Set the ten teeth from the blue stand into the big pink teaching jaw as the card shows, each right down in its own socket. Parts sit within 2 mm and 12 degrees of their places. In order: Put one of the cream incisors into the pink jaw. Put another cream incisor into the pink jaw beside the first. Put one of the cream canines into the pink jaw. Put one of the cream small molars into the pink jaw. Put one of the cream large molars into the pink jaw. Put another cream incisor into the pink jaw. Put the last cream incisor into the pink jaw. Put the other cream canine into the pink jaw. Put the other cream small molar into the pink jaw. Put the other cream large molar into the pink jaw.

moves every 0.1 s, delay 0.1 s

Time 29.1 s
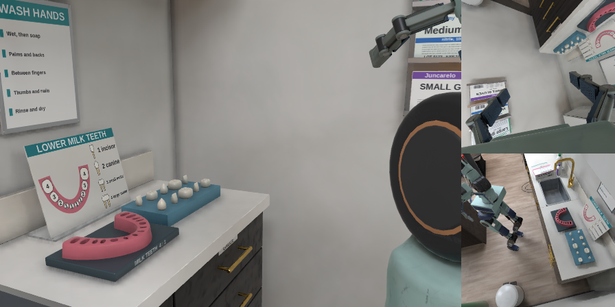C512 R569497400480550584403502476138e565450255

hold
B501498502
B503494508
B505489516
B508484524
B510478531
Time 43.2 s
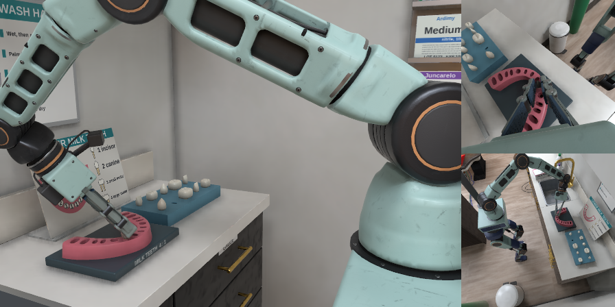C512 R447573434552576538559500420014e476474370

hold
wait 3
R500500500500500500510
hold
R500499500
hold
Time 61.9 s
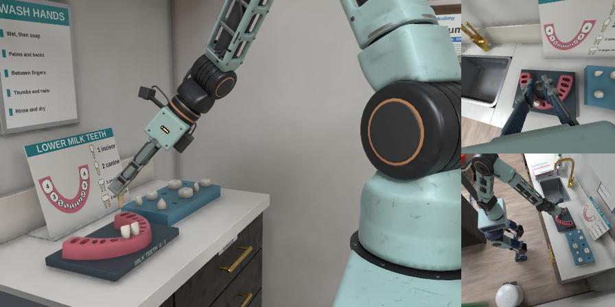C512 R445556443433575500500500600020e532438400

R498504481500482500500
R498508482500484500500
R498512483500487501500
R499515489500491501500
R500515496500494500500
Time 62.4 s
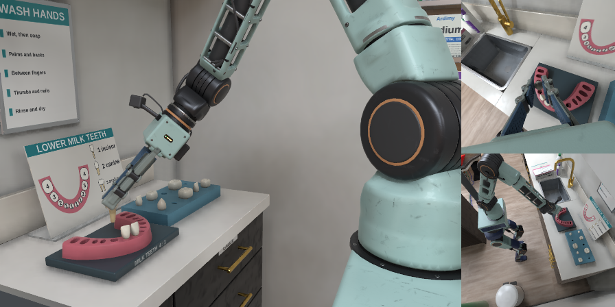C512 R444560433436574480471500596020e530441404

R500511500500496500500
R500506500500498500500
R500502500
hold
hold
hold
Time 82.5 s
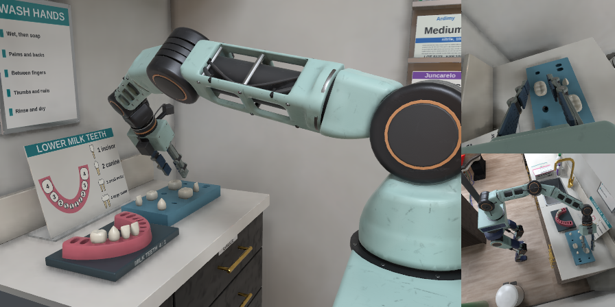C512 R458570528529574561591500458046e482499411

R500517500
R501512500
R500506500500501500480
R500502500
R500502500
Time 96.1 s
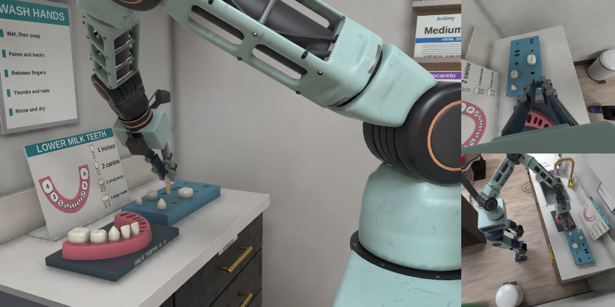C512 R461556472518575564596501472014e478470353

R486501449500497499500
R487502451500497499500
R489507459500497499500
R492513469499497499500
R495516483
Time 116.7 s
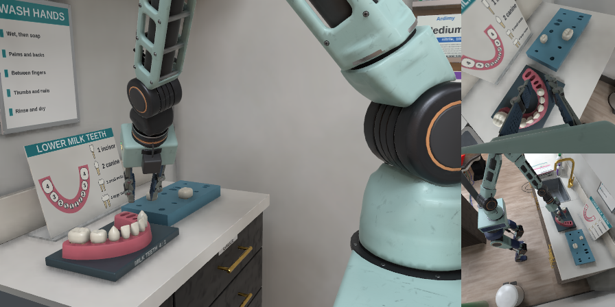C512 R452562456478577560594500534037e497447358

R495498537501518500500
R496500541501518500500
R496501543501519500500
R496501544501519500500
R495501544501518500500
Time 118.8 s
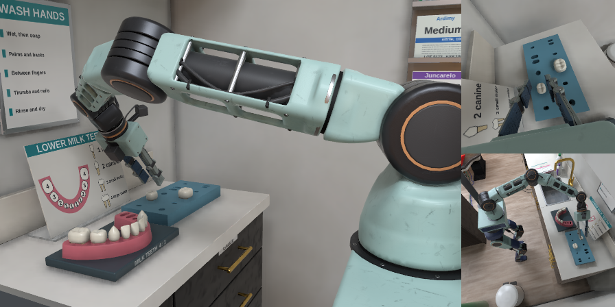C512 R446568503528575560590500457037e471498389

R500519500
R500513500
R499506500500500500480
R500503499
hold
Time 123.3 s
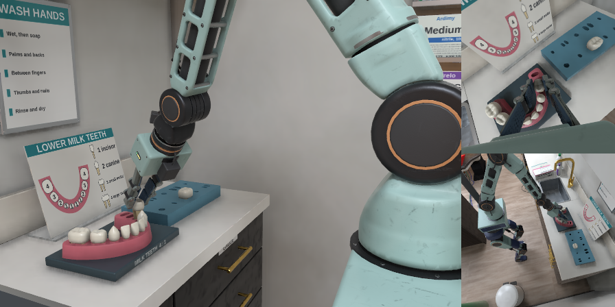C512 R449568458456575549575501566024e511442386

R500505500
R500505500
R500505500
R499505500
R499505499
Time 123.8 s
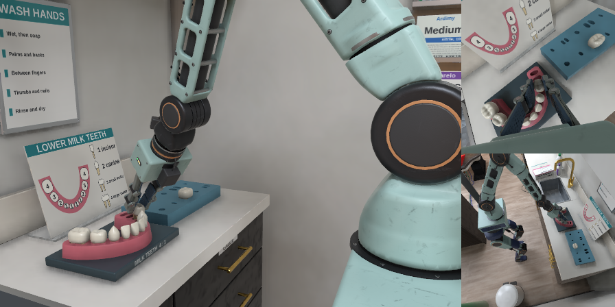C512 R449571458456575549575500566024e509443388

R500505499
R500505500
R500505500
R500503500
hold
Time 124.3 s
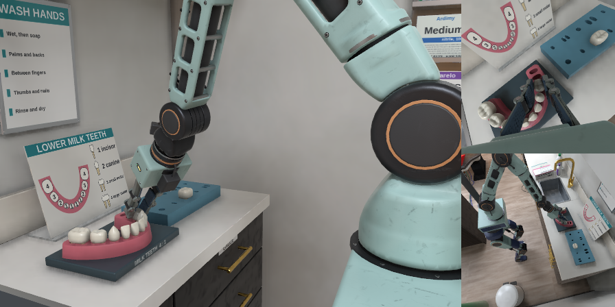C512 R449573458456575549575500566024e507445389

hold
R500500500500500500510
R500500500500500500509
hold
R500498500
R500493500
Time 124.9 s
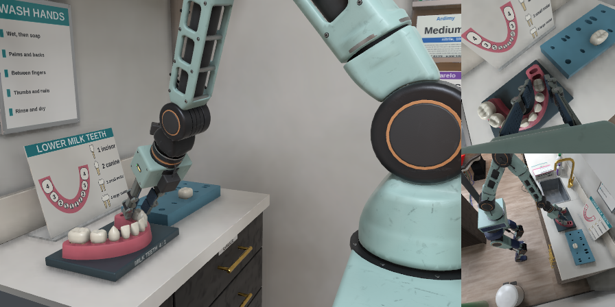C512 R449573458456575549575501566033e507445389

R500486501500501500500
R501479503500504499500
R503475507500507499513
R505481512500511500500
R507488518500515500500
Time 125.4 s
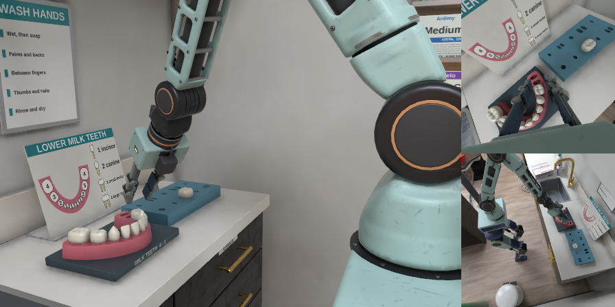C512 R450563460460575553580500560035e510441383

R508495522500517500500
R509497524500518500500
R511499527500518499500
R511500530500518499500
R511501531500519500500
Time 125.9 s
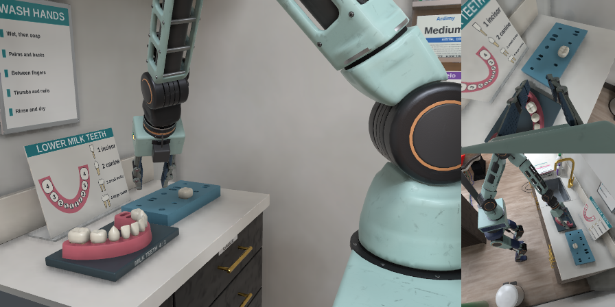C512 R455560473479576562595500532046e498447372

R512501532501519500500
R512500531501518499500
R512501531500518499500
R512501530500518500500
R513502530500518500500
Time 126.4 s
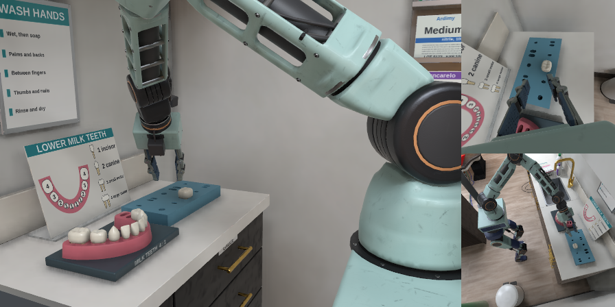C512 R461560491502576565600500497046e482464370

R511503527500518500500
R510504524500518500500
R509505522501516500500
R508507520501514500500
R506511515500510500500
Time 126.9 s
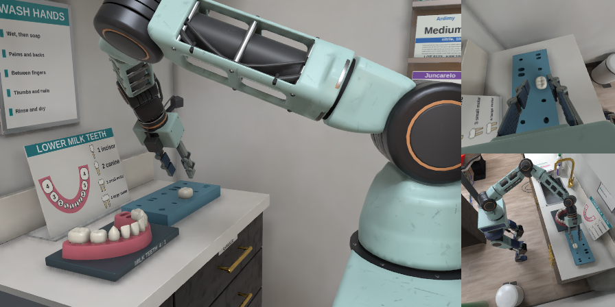C512 R466562504523576561594500465046e473483380

R504512510500505500500
R502509505500502500500
R501504502500501500500
R500502500
hold
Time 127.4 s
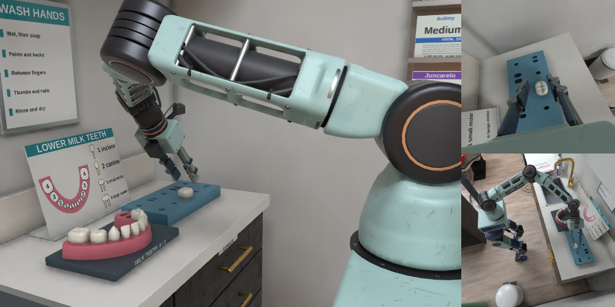C512 R468567508528576559590500457046e472491386

hold
hold
hold
R500507500
R501515499
R501519499
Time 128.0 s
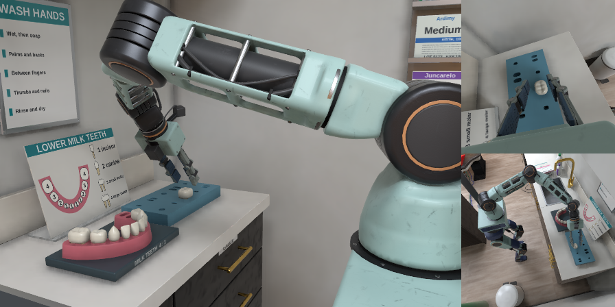C512 R468568508528576559590500457046e472492386

R501517499
R500512500
R500507500500500500480
R500503500
R500502500
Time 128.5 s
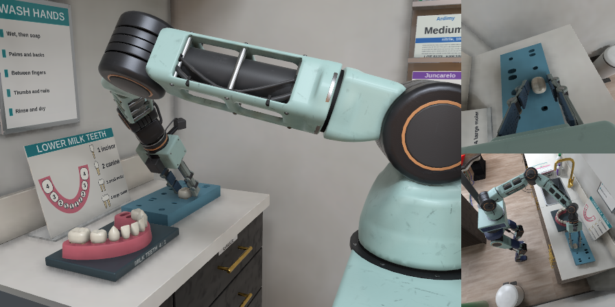C512 R468576508528576559590500457044e471496387

hold
hold
hold
R500501500500500500491
hold
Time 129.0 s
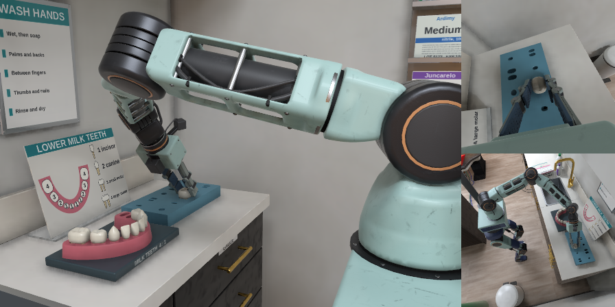C512 R468576508528576559590500457033e471496387

hold
R500494500
R500486500
R500478500500498500500
R499474500500495500500
R497472496500490500500
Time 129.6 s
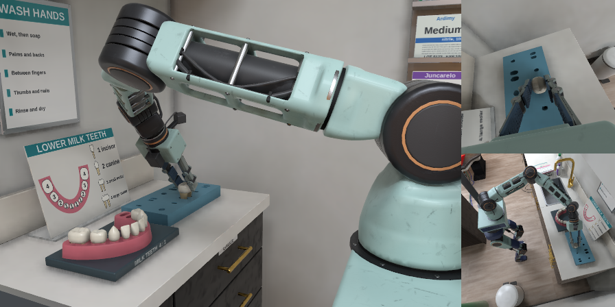C512 R468571508527576559591500458033e472492386

R494473492500486500500
R492479487501484500500
R490485484500483500500
R489491483500482500500
R488494483500482500500
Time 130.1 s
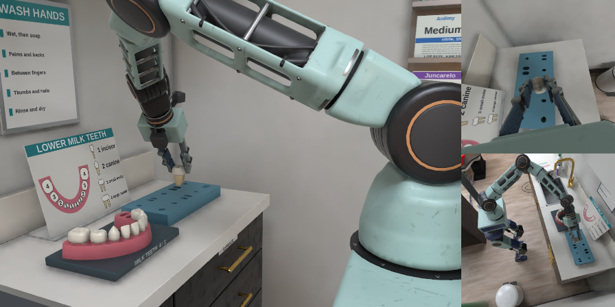C512 R465558502511576564599500483033e478473379

R488496482500481500500
R487496480499481500500
R487497478499482501500
R486498476499482501500
R485499475500481500500
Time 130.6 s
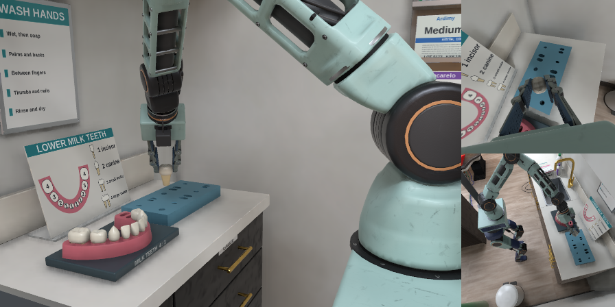C512 R458556492488576564598500519033e491455379

R485499476500482500500
R485499476499482500500
R485499475499481501500
R485499476500481501500
R486499477500481500500
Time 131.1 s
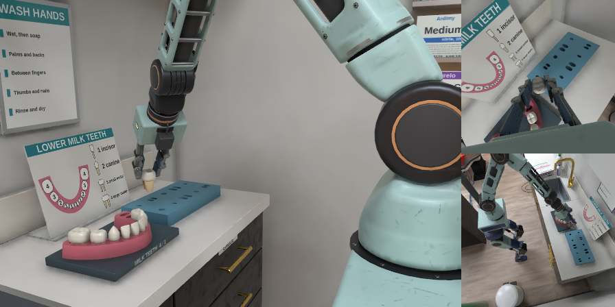C512 R451557479469576557588499548033e509443386

R488501480499481500500
R489503482499482501500
R489507483499484501500
R490513484499487501500
R494516490499491501500
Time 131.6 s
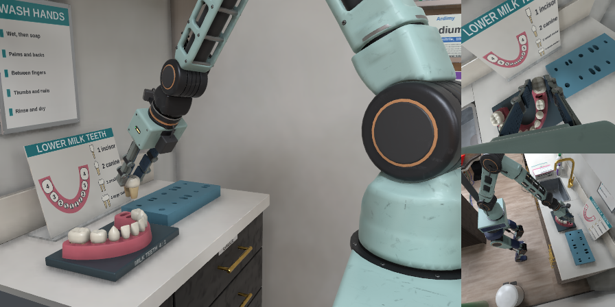C512 R444558467450576542564500577033e525440399

R498516497500494500500
R500511500500496500500
R500506500
hold
hold
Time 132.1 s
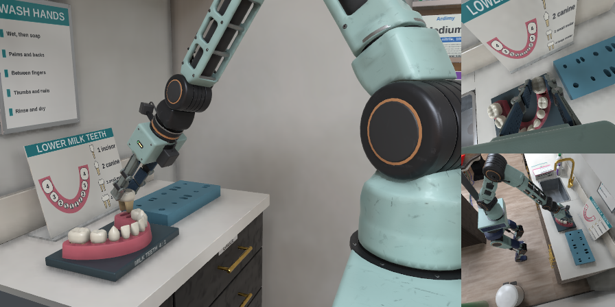C512 R442565464446576536555500583033e528444408

hold
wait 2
R501502500
R501504500
R502505500
R501505500500501500500
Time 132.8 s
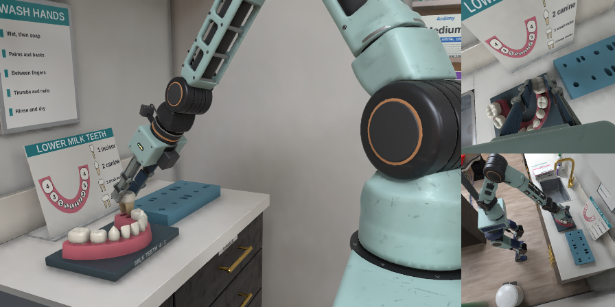C512 R442566464446576536555500583033e528445409

R501505500
R501505500
R500505500
R500505500
R500505500
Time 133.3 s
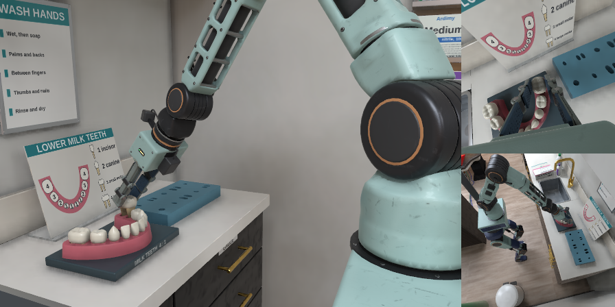C512 R443569464446576536556500583033e526446410

R500505500
R500505500
R500505500
R500505499
R500505500
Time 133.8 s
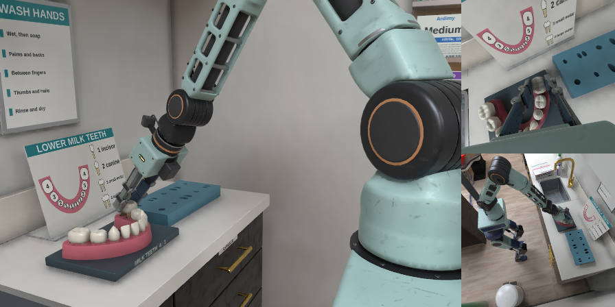C512 R443572464446576536556500583033e525447411

R500505500
R500505500
R500504500
hold
R500500500
hold
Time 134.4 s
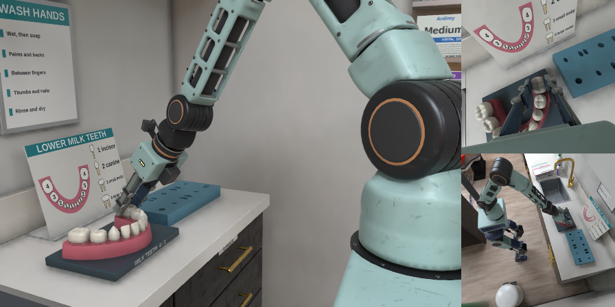C512 R442574464446576536556500583033e524449413

hold
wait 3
R500500500500500500510
R500499500500500500509
hold
R500498500
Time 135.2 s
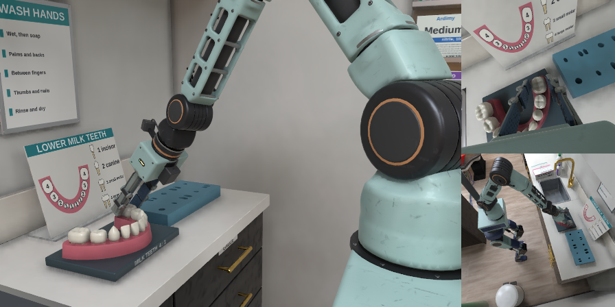C512 R442574464446576536556500583042e524449412

R500493500
R500486500
R502474498
R506465494
R513465488
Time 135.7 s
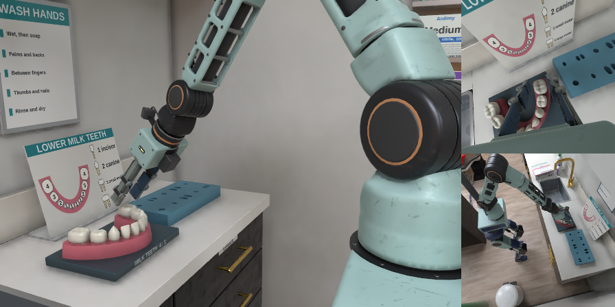C512 R443565464446576536556500583042e527445409

R518471484
R515481486
R510489491
R505495495
R502497498
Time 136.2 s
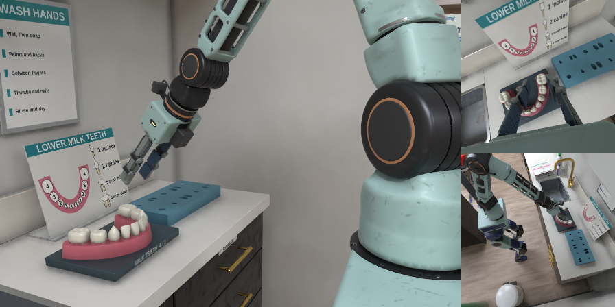C512 R450553457446576536556500583042e538436398

hold
hold
R500501499
hold
R500500500
hold
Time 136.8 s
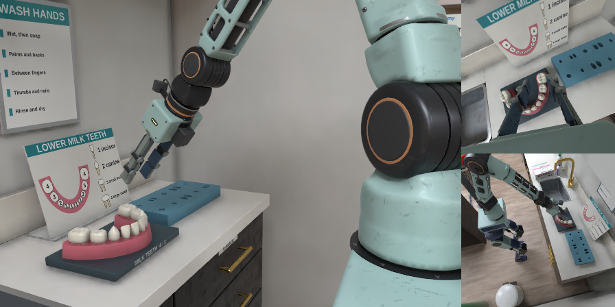C512 R451553457446576536556500583042e538435397

hold
hold
hold
hold
hold
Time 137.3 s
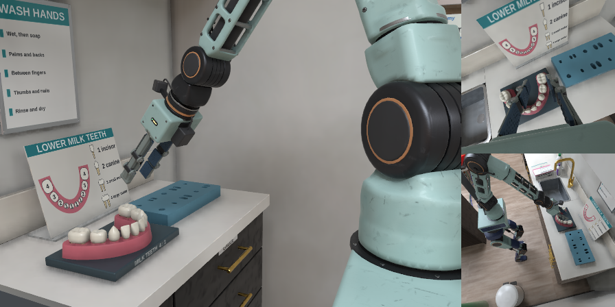C512 R451553457446576536556500583042e538435397

hold
hold
hold
hold
hold
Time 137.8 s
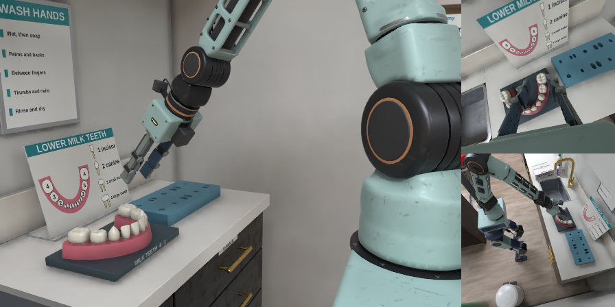C512 R451553457446576536556500583042e538435397

done
